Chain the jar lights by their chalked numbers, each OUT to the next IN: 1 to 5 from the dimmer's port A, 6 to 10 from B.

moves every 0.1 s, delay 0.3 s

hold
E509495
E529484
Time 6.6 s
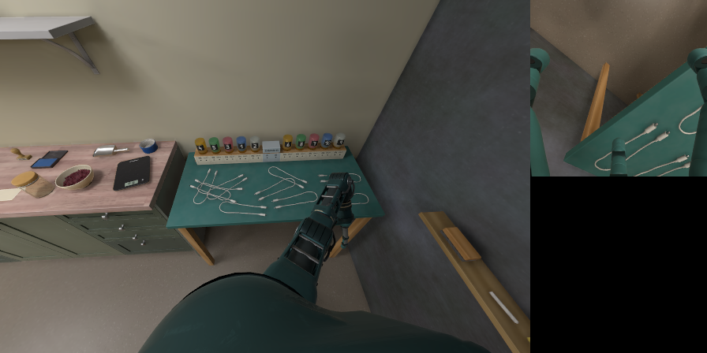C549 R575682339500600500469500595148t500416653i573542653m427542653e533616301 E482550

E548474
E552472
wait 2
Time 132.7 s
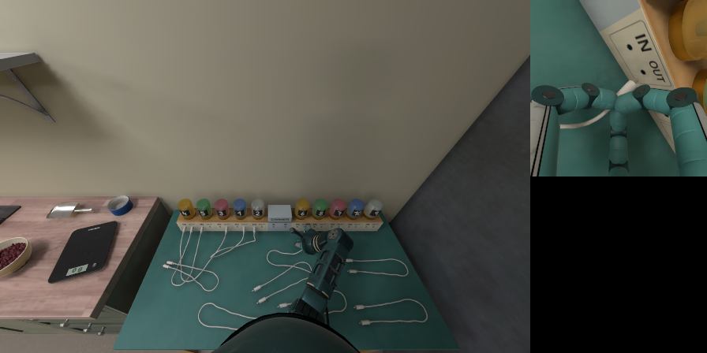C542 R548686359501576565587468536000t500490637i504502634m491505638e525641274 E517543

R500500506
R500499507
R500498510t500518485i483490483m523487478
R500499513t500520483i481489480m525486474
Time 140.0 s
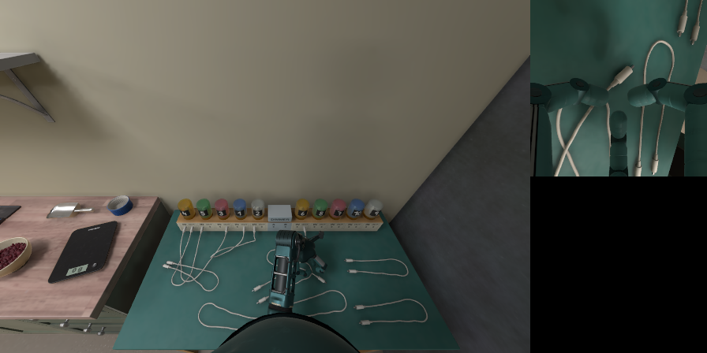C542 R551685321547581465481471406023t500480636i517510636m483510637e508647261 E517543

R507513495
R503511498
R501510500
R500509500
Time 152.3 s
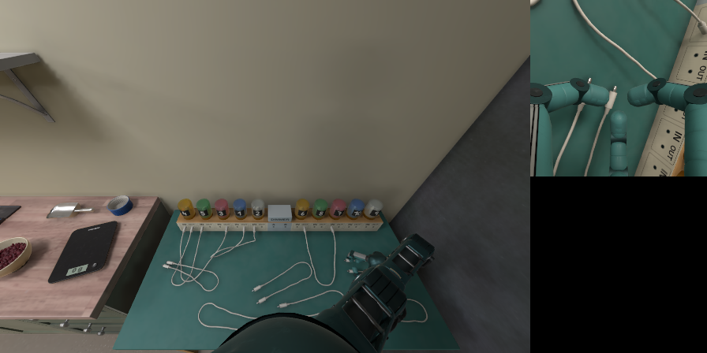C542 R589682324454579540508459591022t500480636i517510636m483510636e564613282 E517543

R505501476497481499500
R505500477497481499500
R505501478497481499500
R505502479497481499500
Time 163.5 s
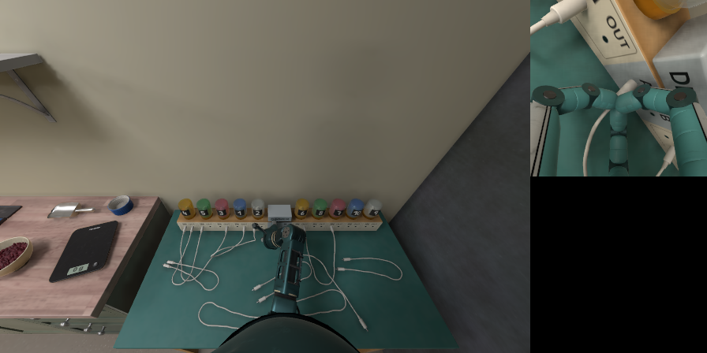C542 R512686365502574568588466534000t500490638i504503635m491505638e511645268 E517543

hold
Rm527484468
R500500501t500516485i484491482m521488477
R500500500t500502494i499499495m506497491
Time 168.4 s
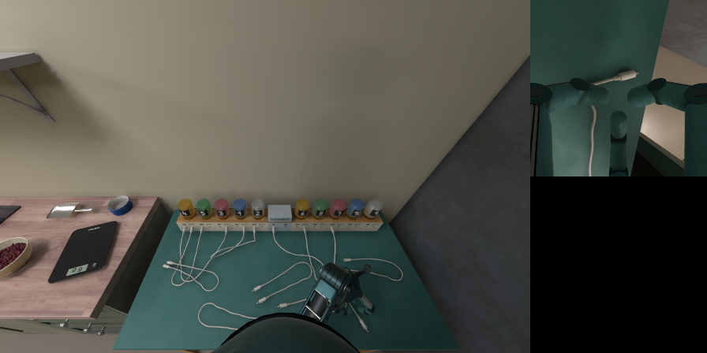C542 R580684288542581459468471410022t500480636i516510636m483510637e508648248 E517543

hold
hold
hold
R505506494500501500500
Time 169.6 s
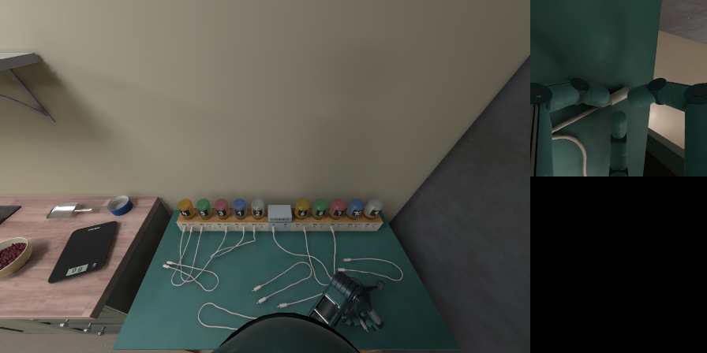C542 R586693282537581454459470414022t500480636i516510636m483510637e509648248 E517543

Rt500503500i498499500m502499500
Rt500505500i496498500m503498501
hold
Rt500504500i496498500m503498501
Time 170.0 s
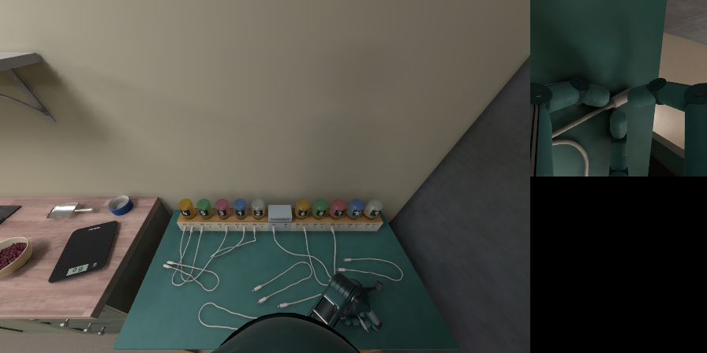C542 R586695282538581455459471414021t500481636i516509636m484509636e510648249 E517543

Rt500504500i496498500m503498501
Rt500504500i496498500m503498500
Rt500504500i496498500m503498500
Rt500499500i496498500m499501500
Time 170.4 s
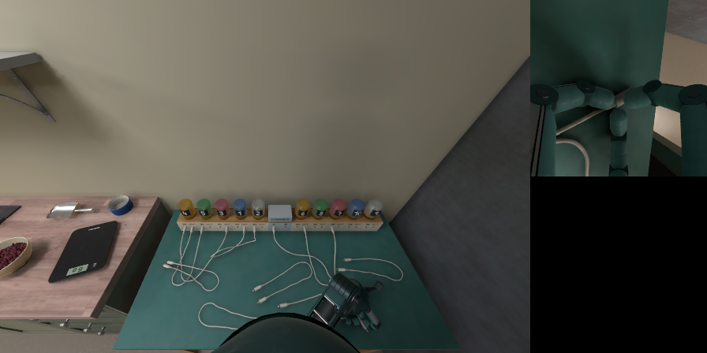C542 R586695282537581455459470414011t500487636i512507636m488507636e510648248 E517543

R502503500t500503497i496498497m504498498
R501499500
R501493500t500503498
R501487500m504497497
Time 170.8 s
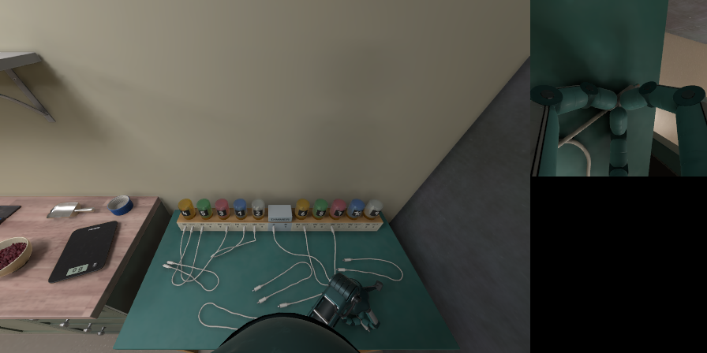C542 R586695282537581455459471414007t500489636i509505636m488507635e509648248 E517543

R500482500t500504498i498499500m505497497
R499478500t500504497i498499500m506497496
R499476500t500505497i496498498
R500484500t500506497i496497497m507496495
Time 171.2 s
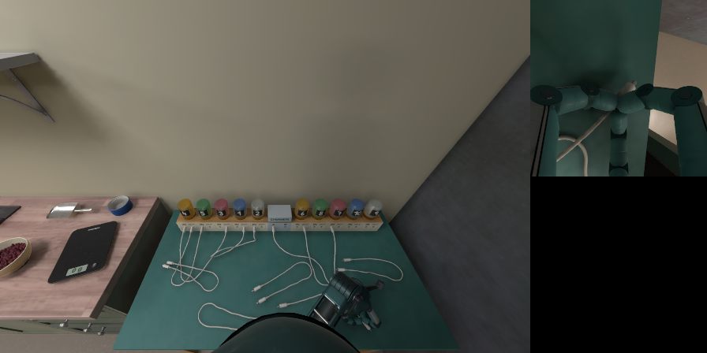C542 R586690282538581455459471414003t500490636i506504634m490506636e509648248 E517543

Ri495497497m508496495
Rt500507496i495497496m509495494
Rt500508495i494496495m510494493
R499500500
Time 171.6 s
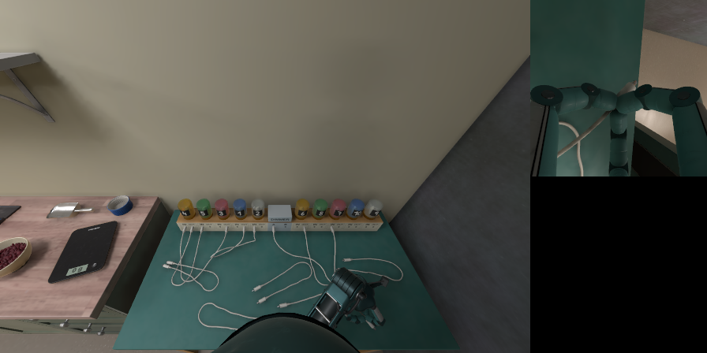C542 R586684282538581455459471414002t500490636i505503634m490506636e510648249 E517543

R495500504500497500500t500509494i492495494m511494491
R490499508499494500500
R484499513499490500500t500510493i491495493m512493490
R478499517499486500500
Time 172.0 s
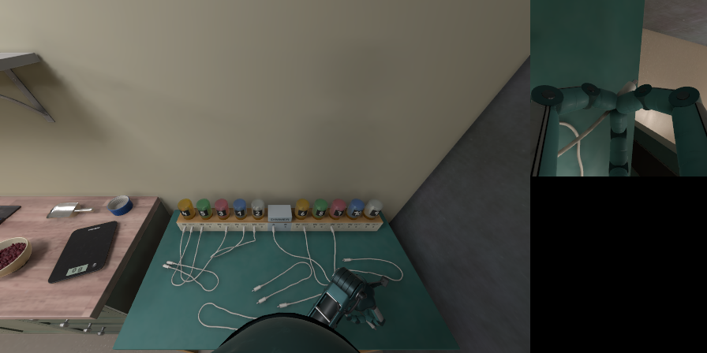C542 R585684283538581455460471413002t500490636i505503634m490506636e510648249 E517543

R472499520499483499500t500511492i490494492m514492489
R469499523498481499500
R468498524498480499500t500512491i489493490m515491487
R468498523499480500500t500513490i488493489
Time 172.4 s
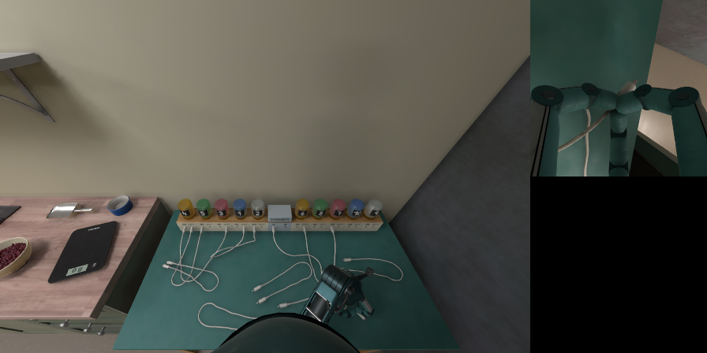C542 R577683289547580462476469408002t500490637i505503634m490506637e506649245 E517543

R467499522499480500500t500514490i487493489m516491485
R467499522499480500500m517490485
R467498522499480499500t500515489i486492488m517490484
R467498522499480499500i486492487m518490483
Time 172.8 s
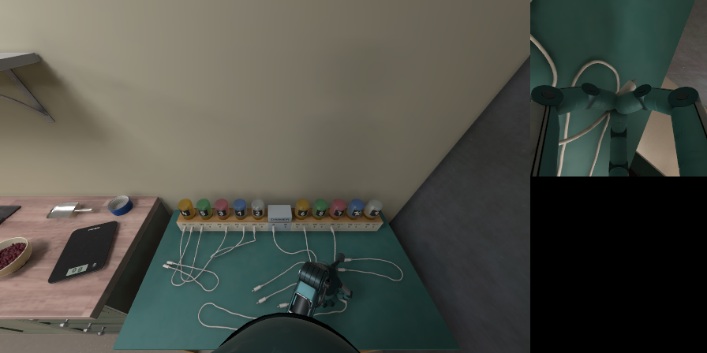C542 R563682300557578475503467406001t500490637i505503634m490506637e503648240 E517543

R467498522499480500500t500516488i485491486m519489482
R467498521499480500500t500516487
R466497520499480499500t500517487i484491485m520489481
R466498520499480499500t500517486i483490484m520488480
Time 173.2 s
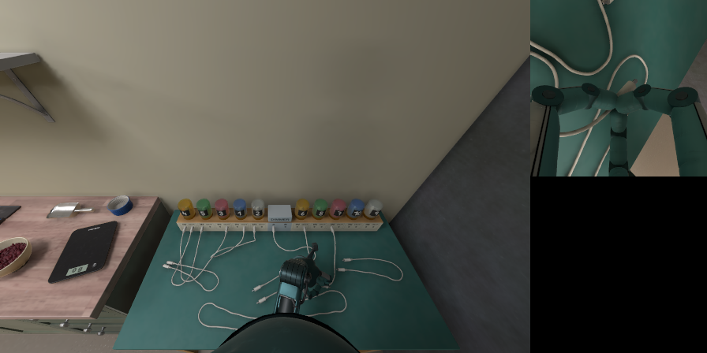C542 R550682309563577491530465411001t500490637i505503634m490506637e503648237 E517543

R466498520499480499500m521488479
R466498520499480499500t500518485i482490482
R465497520500480499500t500519485m522487478
R465497520500480499500t500519484i481489481m522487477
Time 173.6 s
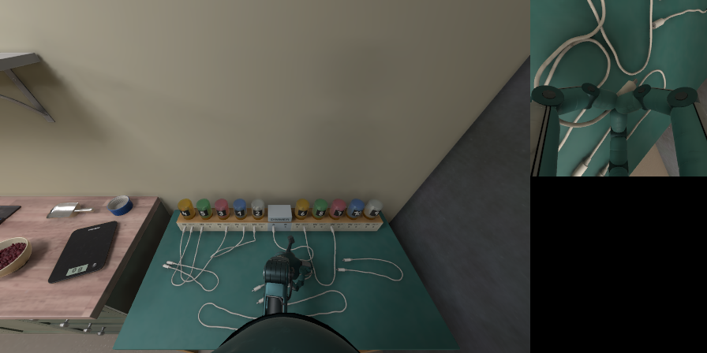C542 R535681318565575509553463424001t500490637i504503634m490506637e505648236 E517543

R464498519499480499500t500520484m523487476
R464498519499480499500t500520483i480489480m523487475
R464498519500480499500i480488479m524486474
R464499518500479499500t500521482i479488478
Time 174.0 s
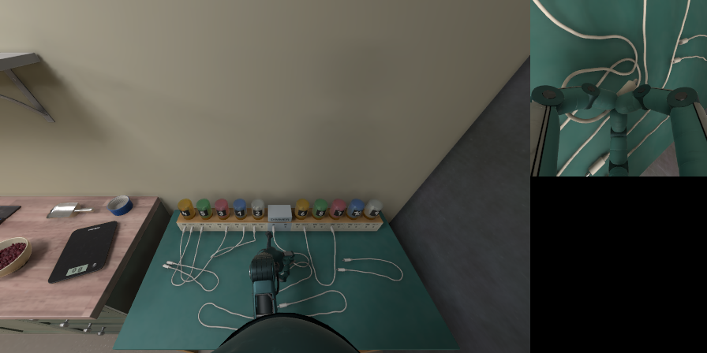C542 R519679328561574529574461445001t500490637i504502634m491505637e506648239 E517543

R463499518500479498500m525486473
R463499518500480498500t500522481i479488477m525485472
R464500518500480498500t500522480i478487476m526485471
R464501518500480498500t500523480i478487475m526485470
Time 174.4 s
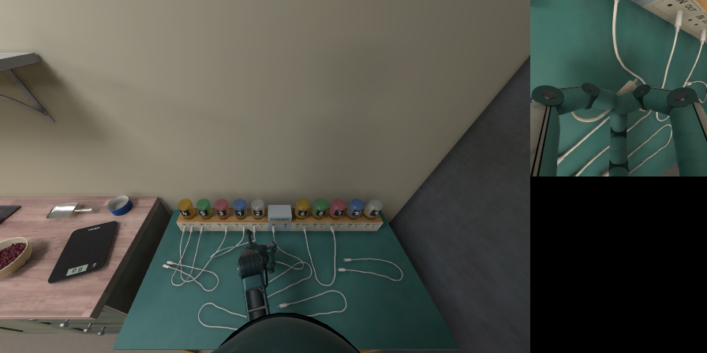C542 R505679335553573544585459466001t500490637i504502634m491505637e505648243 E517543

R465502518500480497500
R466503518500480497500
R467504519500480498500
R469506519500480497500
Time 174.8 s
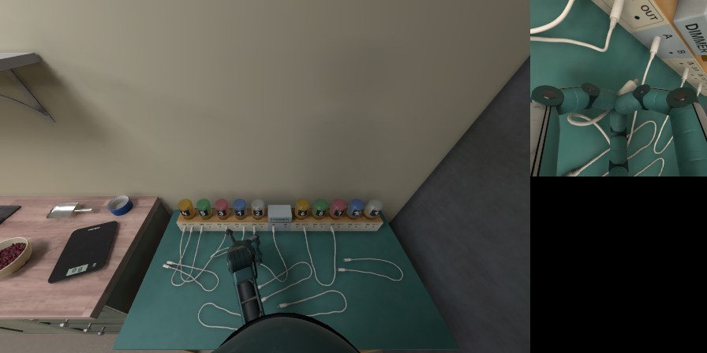C542 R490679343542571557589455491000t500490637i504502634m491505638e503648249 E517543

R472508519500480497500
R475510519500480497500t500521483i480489480m524486475
R481511518500483497500t500518486i483490484m520488480
R487512515500486497500
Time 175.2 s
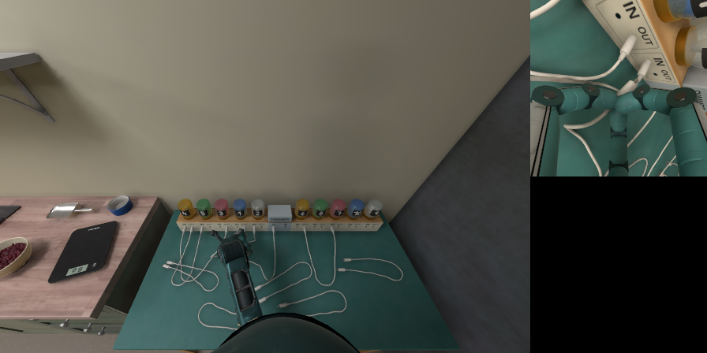C542 R476682352527569567585451517000t500490637i504502634m491505638e500648256 E517543

R492510511500490498500m521488479
R495507507500493499500
R498503504500496499500
hold
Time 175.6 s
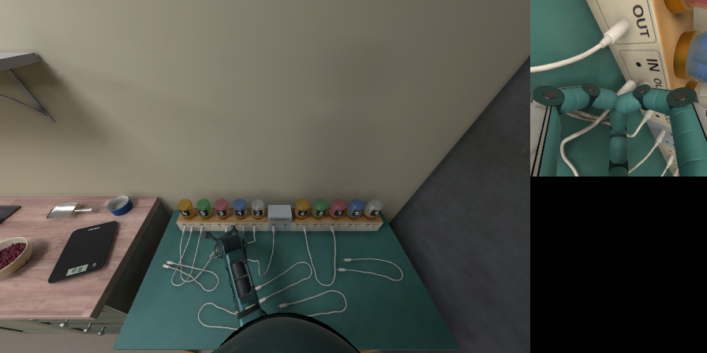C542 R470686358515568571578447534000t500490638i504502635m491505638e498646262 E517543

hold
hold
hold
hold
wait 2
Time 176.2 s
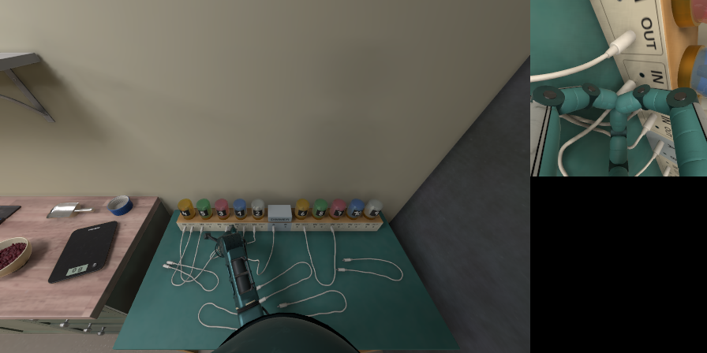C542 R469687359513568572576446536000t500490638i504502635m491505638e498646263 E517543

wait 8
R500499502499502500500
R500498505498504501500
R499498507
R500499507
R500500506
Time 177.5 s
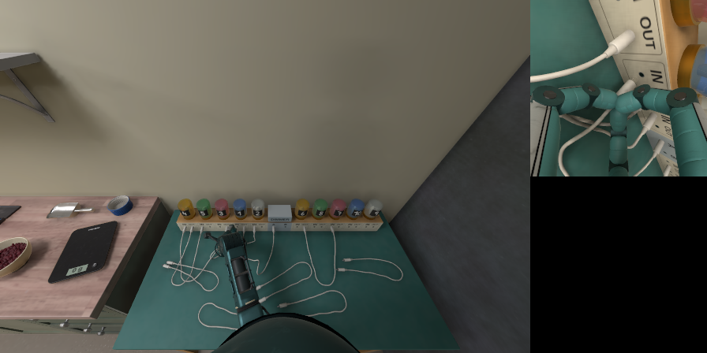C542 R469687360515569571577447535000t500490638i504502635m491505638e497646265 E517543

R500499507
R500499510t500519484i482489481m522487477
R500499513t500521482i480488478m524486474
R500499514t500523480i478487476m526485471
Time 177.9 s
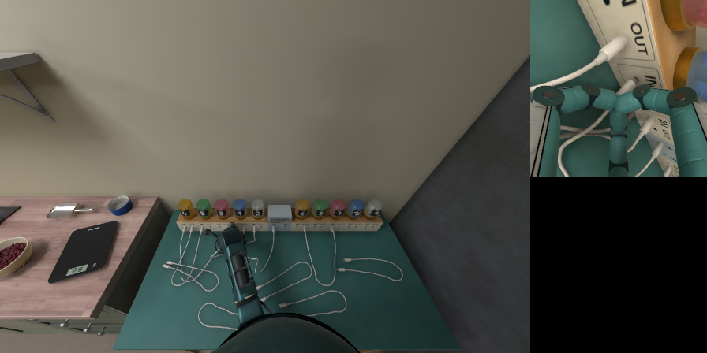C542 R469686362515570570578448535000t500490638i504502635m491505638e497645267 E517543

R500499514t500524479i477487474m527485469
R500499512
R500499511
R500500507
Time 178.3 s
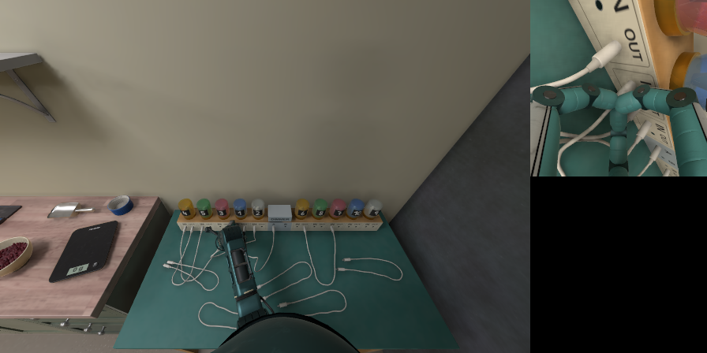C542 R469686365515570569578448535000t500490638i504502634m490506638e496644270 E517543

R500500503
R500500502
hold
hold
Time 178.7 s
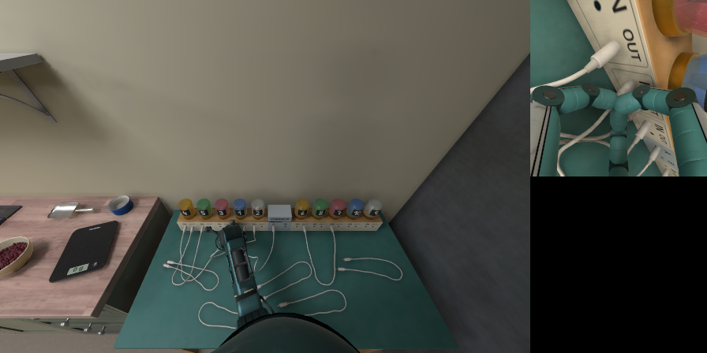C542 R469686365515570570578448535000t500490638i504502634m490505638e496645269 E517543

hold
hold
hold
hold
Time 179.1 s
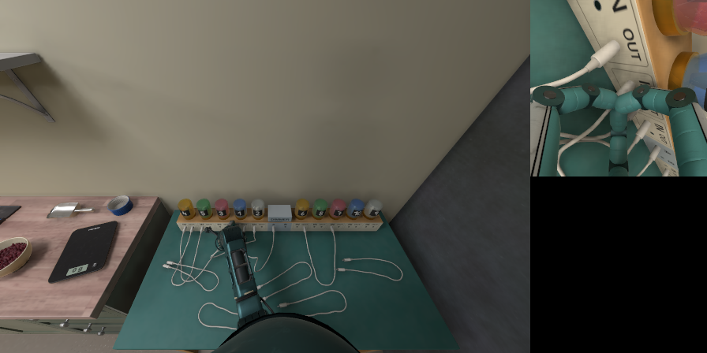C542 R469686364515570570578448535000t500490638i504502634m491505638e496645269 E517543

hold
hold
hold
hold
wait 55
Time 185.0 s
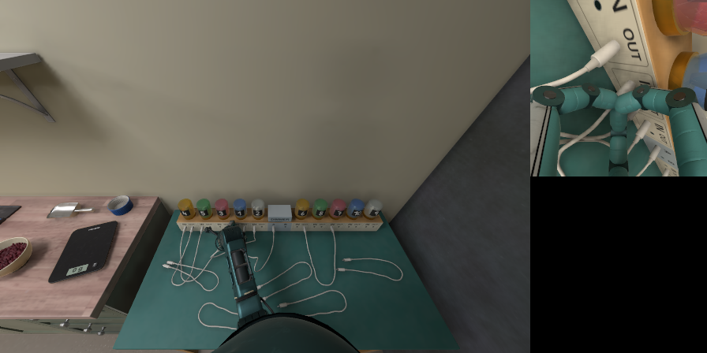C542 R469686364515570570578448535000t500490638i504502634m491505638e496645269 E517543

hold
hold
hold
hold
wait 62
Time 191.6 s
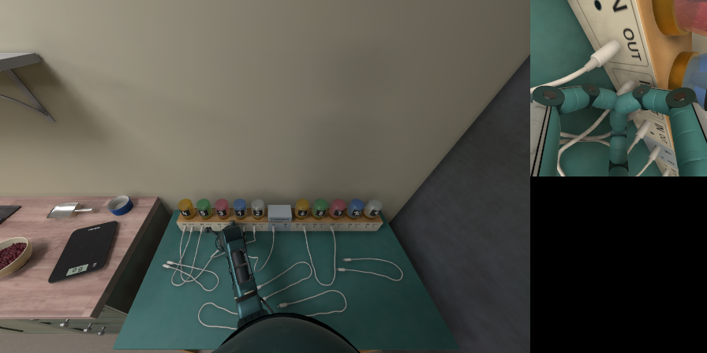C542 R469686364515570570578448535000t500490638i504502634m491505638e496645269 E517543

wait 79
R500500501t500521481i481489478m524486473
R500500500t500509490i493496491m512493486
R500501499t500495497i508505500m498501496
R500500497t500491499i513507502m493504499
R500499495t500490501m491505501
R500496493m491505502
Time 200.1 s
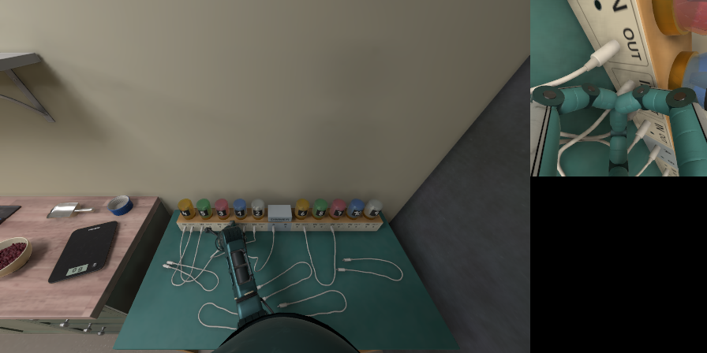C542 R469686364515570570578448535001t500490637i504502634m490505637e497645268 E517543

R500493492t500498500m495503501
R500489491m499500500
R500485488t500501500m502499500
R499483484t500498500i503502500m499500500
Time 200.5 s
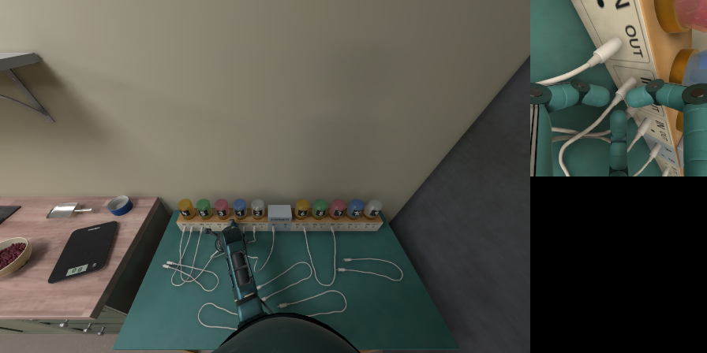C542 R469685362515570570578448535023t500480637i516509636m482510636e497645266 E517543

R497488486498496499500t500492500i508504500m494504500
R492494491495492499500t500487502i512507502m489507502
R484498494493488500500t500486507i515508509m486508509
R476501493492485500500t500484514i514508514m486508514
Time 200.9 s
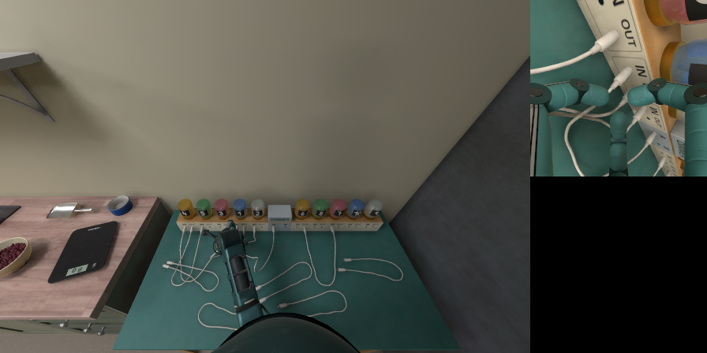C542 R469679356515570570578448535026t500479636i518510636m482511637e498646263 E517543

R470502490491483500500
R466503488491483500500
R463503487491483500500
R462504487491483500500
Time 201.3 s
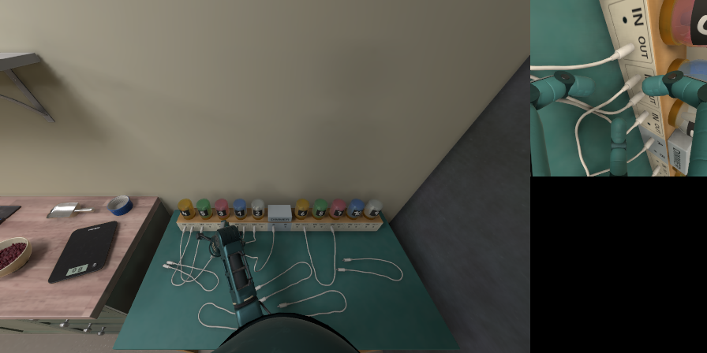C542 R461679353503576565569452554065t500460648i535520648m465520648e495645267 E517543

R461504487491483500500
R461504487491483501500
R460503486491483501500
R460503484491483501500
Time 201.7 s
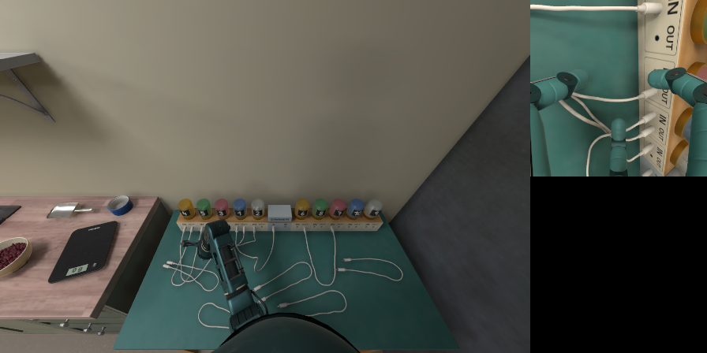C542 R445681347489584553553460575070t500457651i537522651m463522651e489642274 E517543

R461502483491483500500
R462501483491483501500
R463500482491483501500
R464499481492483501500
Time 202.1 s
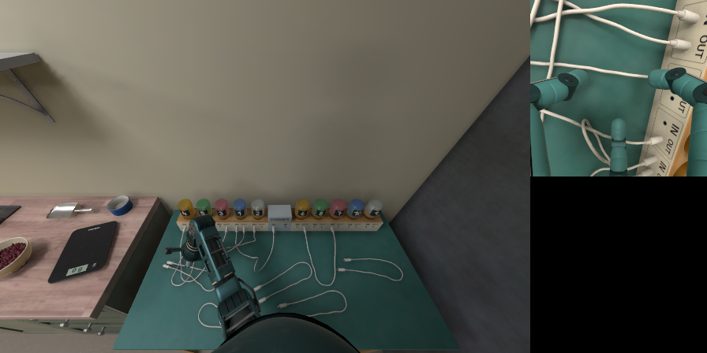C542 R428682341477590538533471590070t500456651i537522651m463522651e481636281 E517543

R467498481492483501500
R470497480492483501500
R474496481492482500500
R478495483493483500500
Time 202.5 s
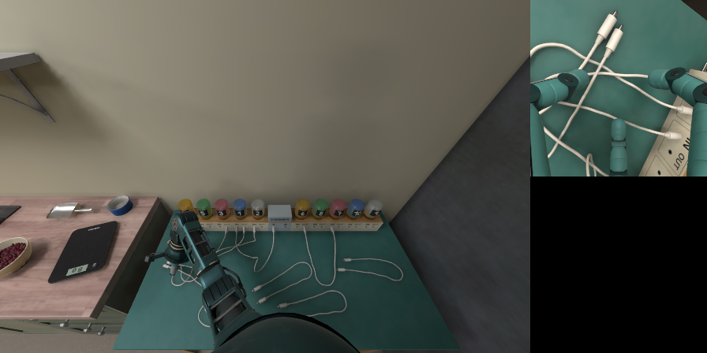C542 R412682332469593520510482598070t500456651i537521651m463522651e471629287 E517543

R485496486493485501500
R492497489494488501500
R497497494496491501500
R499498497498494500500
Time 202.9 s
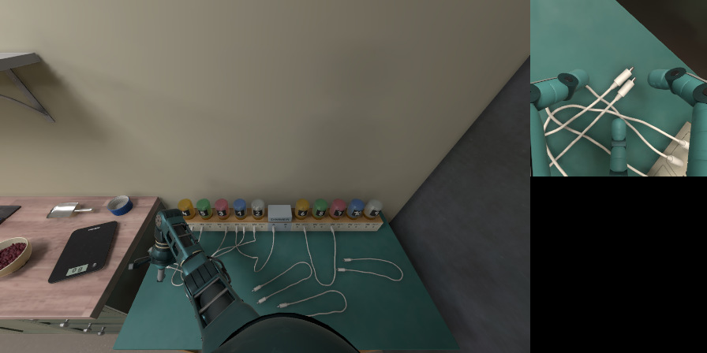C542 R402681324465594502485493599070t500456651i537521651m463522651e462619292 E517543

R501500499499497500500
hold
hold
hold
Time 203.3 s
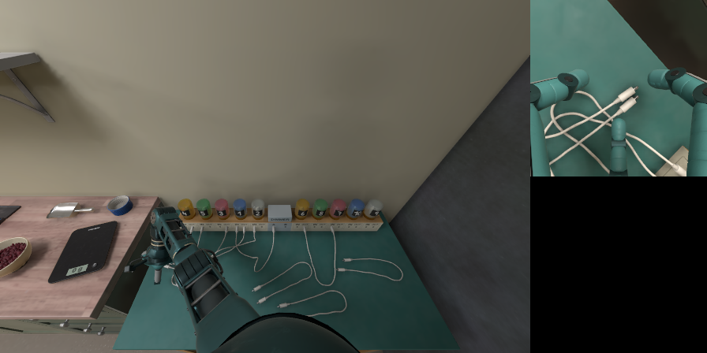C542 R400680322465593493474498596070t500456651i537521651m463522651e459615295 E517543

R501503499501500506500
R501506498503501512500
R502508496504502516500
R502508497503502515500
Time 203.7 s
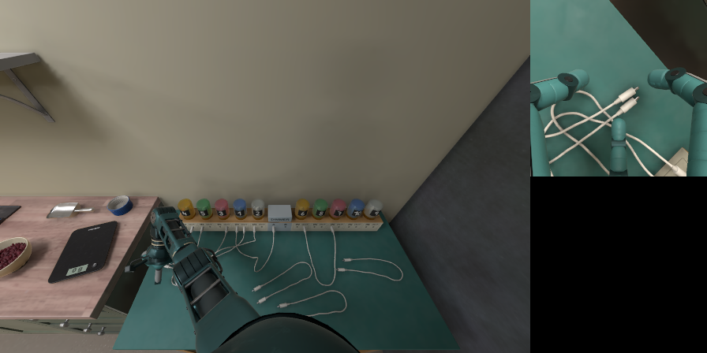C542 R400680322462592493473497596070t500456651i537521651m463522651e461617294 E517543

R502512498502501510500
R500515500
R500514500
R499510501
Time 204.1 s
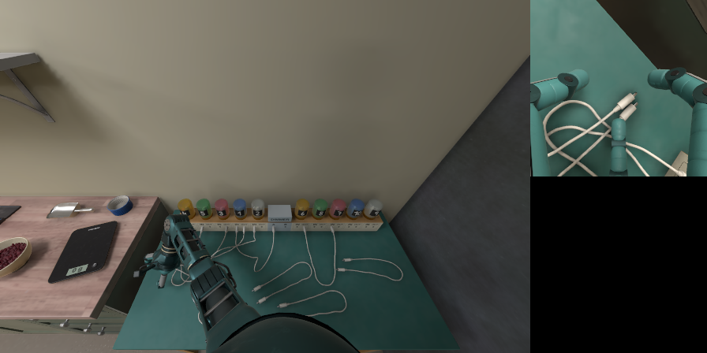C542 R400684321445584498477487597070t500456651i537521651m463522651e469627288 E517543

R500506500
R501503499
R500502495
R498501491
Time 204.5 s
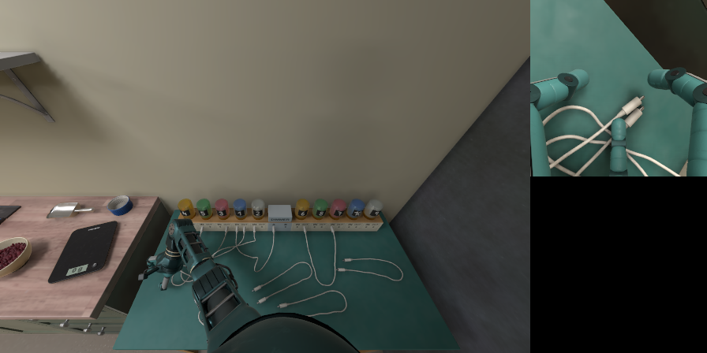C542 R400688321445583498477487597069t500456651i537521651m463521651e469627288 E517543

R498501488
R498501488m498501500
R498501488m498501501
R498500488
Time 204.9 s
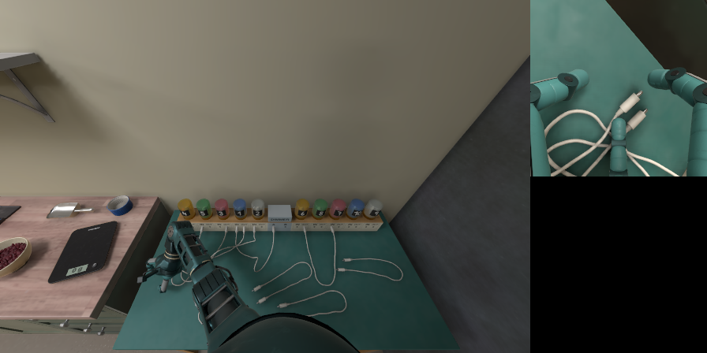C542 R400689318445583498477487596069t500456651i537521651m463521651e470629286 E517543

R498501488
R498499489
R499491492
R500482498t500503496i498499496m502499496
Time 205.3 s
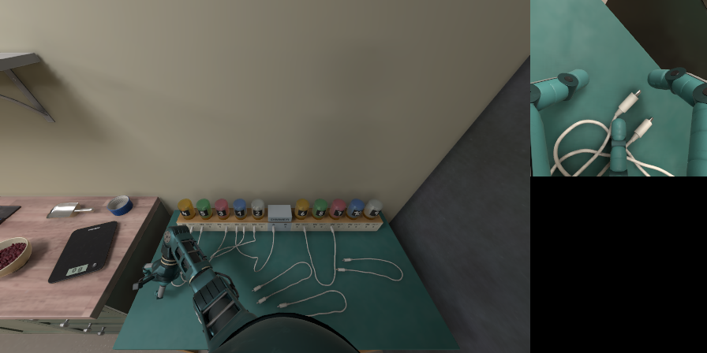C542 R399689313445583499477487596070t500456651i537521651m462522651e471631283 E517543

R502481505501500501500t500507491i493496489m508496489
R504485510502500501500t500512487i490494487m511494486
R506492511503500500500t500512490i490494491m510494490
R506496512503500500500i491495495m509495495
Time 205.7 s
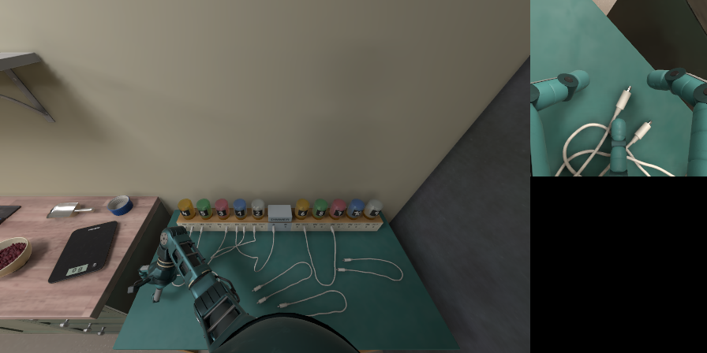C542 R399683312445583499477486596062t500460647i534519646m466520647e472633281 E517543

R506500511503500501500i492495498m508495498
R506501511503500501500t500502499i495497499m505497499
R507502511503500500500t500504500i495497500m505497500
R507502512503500500500t500505500
